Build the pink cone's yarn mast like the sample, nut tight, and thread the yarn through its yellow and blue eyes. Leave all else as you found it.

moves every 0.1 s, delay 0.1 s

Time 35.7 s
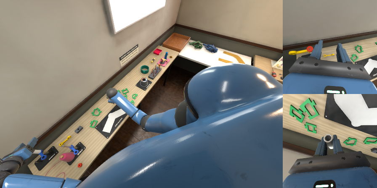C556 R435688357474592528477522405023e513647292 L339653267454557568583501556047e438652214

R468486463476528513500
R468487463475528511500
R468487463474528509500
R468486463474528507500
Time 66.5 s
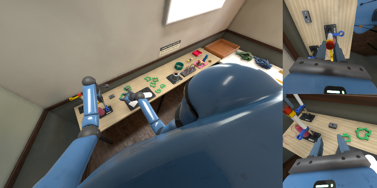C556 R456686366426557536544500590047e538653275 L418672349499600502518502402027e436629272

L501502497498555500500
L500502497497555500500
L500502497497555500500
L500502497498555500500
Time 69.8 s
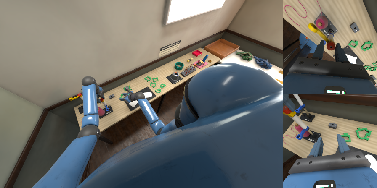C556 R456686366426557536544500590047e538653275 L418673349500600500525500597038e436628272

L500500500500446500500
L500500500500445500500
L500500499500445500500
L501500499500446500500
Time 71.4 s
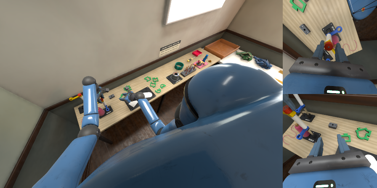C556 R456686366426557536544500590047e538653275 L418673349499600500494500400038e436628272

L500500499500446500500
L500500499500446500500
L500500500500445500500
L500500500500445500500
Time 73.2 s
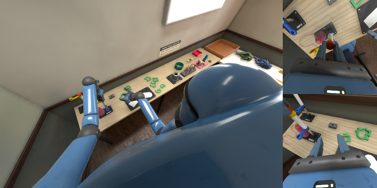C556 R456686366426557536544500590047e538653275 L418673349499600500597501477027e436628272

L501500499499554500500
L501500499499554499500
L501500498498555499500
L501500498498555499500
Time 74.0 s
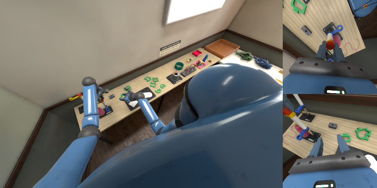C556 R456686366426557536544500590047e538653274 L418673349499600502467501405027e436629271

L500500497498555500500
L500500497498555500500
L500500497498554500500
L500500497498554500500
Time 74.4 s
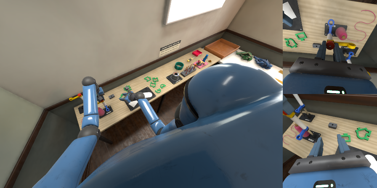C556 R456686366426557536544500590047e538653274 L418673349499600501408500461026e436629272

L500500497498554500500
L500500497498555500500
L500500497499555500500
L500500497499554500500
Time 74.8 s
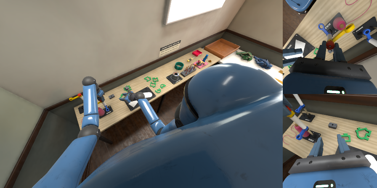C556 R456686366426557536544500590047e538653274 L418673349499600501409499542026e436628272

L500500497498554500500
L500500498498555499500
L500500498498555499500
L499500498498554500500
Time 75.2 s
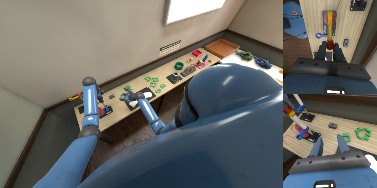C556 R456686366426557536544500590047e538653275 L418673349499600502470498595026e436629272

L499500498498554500500
L499500498498555500500
L499500498498555500500
L499500498498554500500
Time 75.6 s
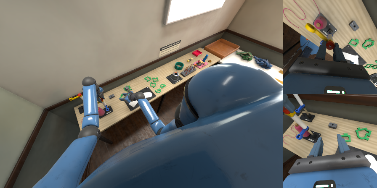C556 R456686366426557536544500590047e538653275 L418673349500600501550499586026e436629272

L499500498498550501511
L499500499499532501500
hold
L500500499
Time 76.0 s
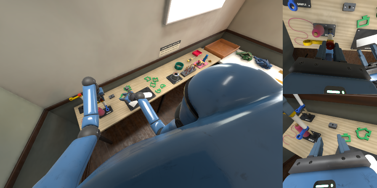C556 R456686366426557536544500590047e538653275 L418673349500600501590500544026e436629272

hold
hold
hold
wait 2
L500499500500477500500
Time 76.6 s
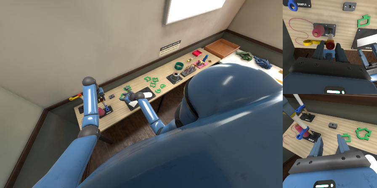C556 R456686366426557536544500590047e538653275 L418674349499600500590500544037e436629272

L500500500500454500500
L500500500500446500500
L500500500500446500500
L500499499500446500500
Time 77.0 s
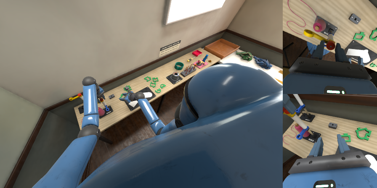C556 R456686366426557536544500590047e538653275 L418674349499600500553500585037e436628272

L500499499500445500500
L500500500500445500500
L500500500500445500500
L500500500501446500500
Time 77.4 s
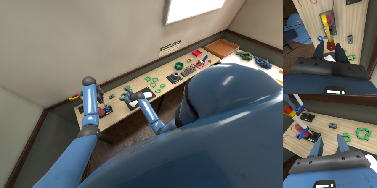C556 R456686366426557536544500590047e538653275 L418673349500600500473500596037e436628272

L500500500500446500500
L500500499500445500500
L500499500500445501500
L500500500500446500500
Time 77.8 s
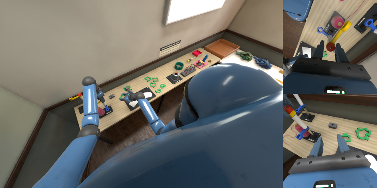C556 R456686366426557536544500590047e538653275 L418673349500600500411500545037e436628272

L500499500501446500500
L500500499500445500500
L500500499500445500500
L500499500500446500500
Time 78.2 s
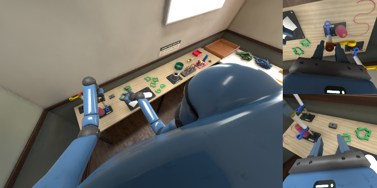C556 R456686366426557536544500590047e538653275 L418674349499600500407499464037e436628272

L500499500500446500500
L500500500501445500500
L500500500501445500500
L500500500500446500500
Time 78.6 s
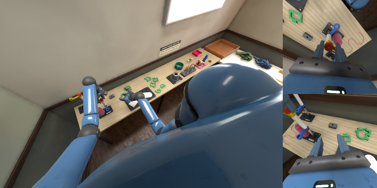C556 R456686366426557536544500590047e538653275 L418673349500600500464500407037e436628272

L500499500500446500500
L501500500500445500500
L501500499500445500500
L500499500500446500500
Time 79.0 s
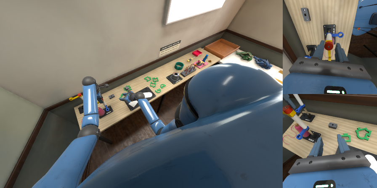C556 R456686366426557536544500590047e538653275 L418674349500600500545500411037e436628272

L500500500501446501500
L500500500501446501500
L500500499500449500463
L500499500500468500500
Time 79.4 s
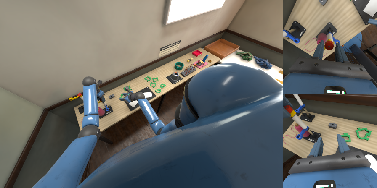C556 R456686366426557536544500590047e538653275 L418674349499600500596501473037e436628272

L500499500500489500500
hold
hold
hold
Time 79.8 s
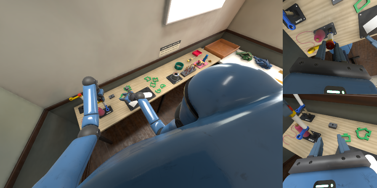C556 R456686366426557536544500590047e538653275 L418673349499600500600501501027e436628272

hold
hold
L500500500500523500500
L500500500500546500500
L501500499500554500500
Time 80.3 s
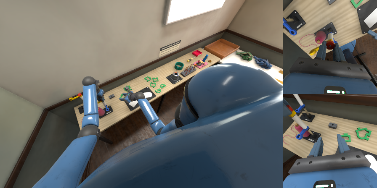C556 R456686366426557536544500590047e538653275 L418673349499600500597501477026e436628272

L501500499499555499500
L501500499499555499500
L501500499498554499500
L502500499498555499500
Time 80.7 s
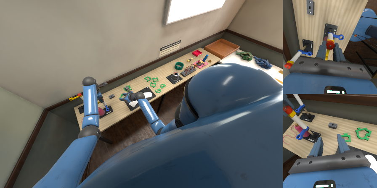C556 R456686366426557536544500590047e538653275 L418673349498600501548502412026e437629272

L502500498498555499500
L501500498498554499500
L501500497497554499500
L501500497497555499500
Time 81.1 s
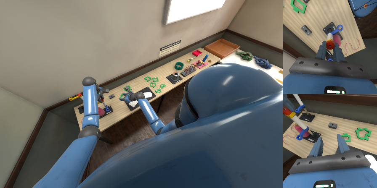C556 R456686366426557536544500590047e538653274 L418673349499600502468501405026e437629271

L501500497498555500500
L500500497498554500500
L500500497498554500500
L500500496498555500500
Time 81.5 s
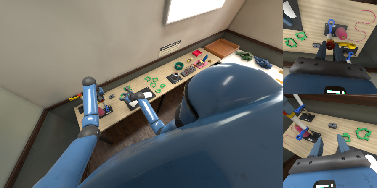C556 R456686366426557536544500590047e538653274 L418673349499600501408500460026e436629271

L500500496498555500500
L500500497498554500500
L500500497498554500500
L500500497498555500500
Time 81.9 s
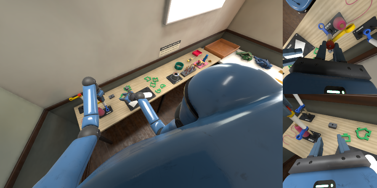C556 R456686366426557536544500590047e538653274 L418673349499600501409499541026e436629272

L500500497498555500500
L500500497498554500500
L499500497498555500500
L499500497497555500500
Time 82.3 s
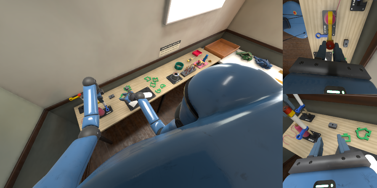C556 R456686366426557536544500590047e538653274 L418674349499600502470498595026e436629271

L499500498497554500500
L499500498497554500500
L499500497498555500500
L499500497498554500500
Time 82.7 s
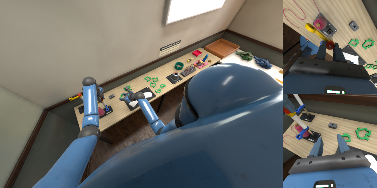C556 R456686366426557536544500590047e538653274 L418674349499600502550499586026e436629272

L499500498498550500512
L500500498498532500500
hold
L500500499
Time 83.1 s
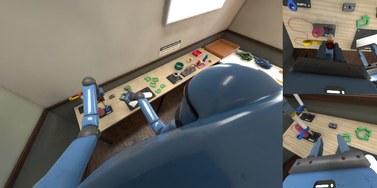C556 R456686366426557536544500590047e538653275 L418674349500600501590500544026e436629272

hold
hold
hold
hold
L500500500500477501500
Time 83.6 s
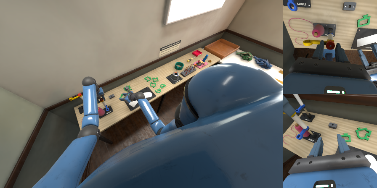C556 R456686366426557536544500590047e538653275 L418674349500600500590500544038e436628272

L500500500500454501500
L500500499500446500500
L500499499500446500500
L500499500500446500500
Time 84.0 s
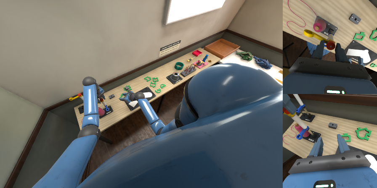C556 R456686366426557536544500590047e538653275 L418674349499600500553501584038e436628272

L500499500501445500500
L500500500501445500500
L500500500500446500500
L500500500500446500500
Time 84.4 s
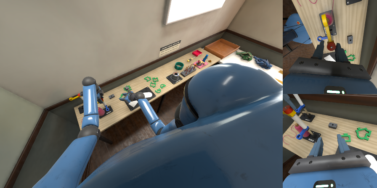C556 R456686366426557536544500590047e538653275 L418674349499600500473500596038e436629272

L500500500500445500500
L500500499500445500500
L500499500500446500500
L500500500500446500500
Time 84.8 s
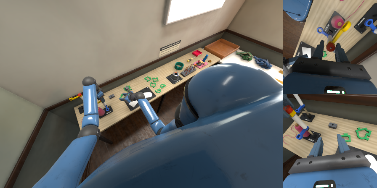C556 R456686366426557536544500590047e538653275 L418674349499600500411500545038e436628272

L500499500501445500500
L500500499501445500500
L500500499500445500500
L500499500500446500500
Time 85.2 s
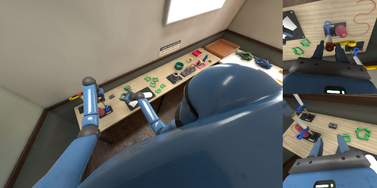C556 R456686366426557536544500590047e538653275 L418674349499600500407500464038e436629272

L501499500500446500500
L501500500500445500500
L500500500500445500500
L500500500501445500500
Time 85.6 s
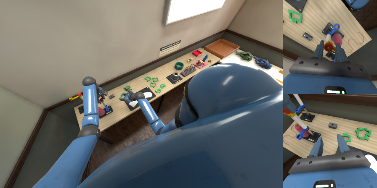C556 R456686366426557536544500590047e538653275 L418674349500600500464499407038e436628272

L500500500501446500500
L500500499500446500500
L500499500500445500500
L500499500500445500500
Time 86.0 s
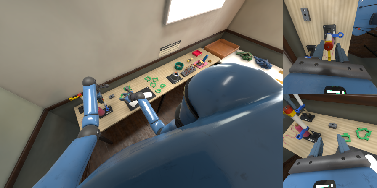C556 R456686366426557536544500590047e538653275 L418674349500600500545500410038e436628272

L500500500500446500500
L500500500500446500500
L500499500500449501462
L500499499500468501500
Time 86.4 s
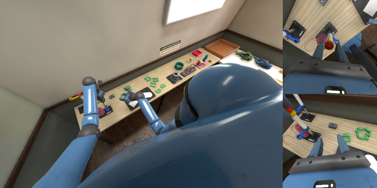C556 R456686366426557536544500590047e538653275 L418674349500600500596500473038e436628272

hold
hold
L500500500
hold
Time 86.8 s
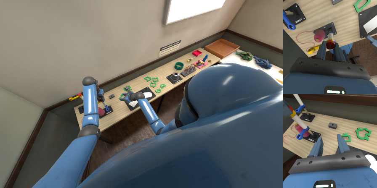C556 R456686366426557536544500590047e538653275 L418674349499600499600501501026e436628272

hold
hold
L500500500500523500500
L500500500500546500500
L501500500500554499500
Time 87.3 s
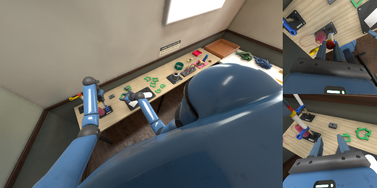C556 R456686366426557536544500590047e538653275 L418674349499600500597501476026e436628272

L501500499500554499500
L501500499499554499500
L502500499498555499500
L502500499498555499500
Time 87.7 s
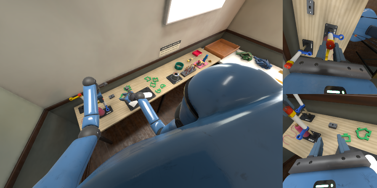C556 R456686366426557536544500590047e538653275 L418674349498600501548502413026e437629272

L502500498498555498500
L501500498498555498500
L501500497497554499500
L501500497497554500500
